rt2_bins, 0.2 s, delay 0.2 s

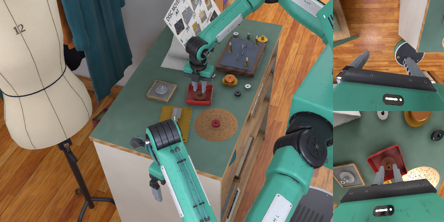R 575 -24 48, -1 0 -100, -98 -20 1, 25. L 348 488 224, 0 0 -100, 0 -100 0, 110. Base. Camera -75 965 1209, 44 -52 -73, -82 -57 -9

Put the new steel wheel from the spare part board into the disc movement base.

0 151 137 150 128 128 128 196 128 128 128 128 128 128 0 128 128 128
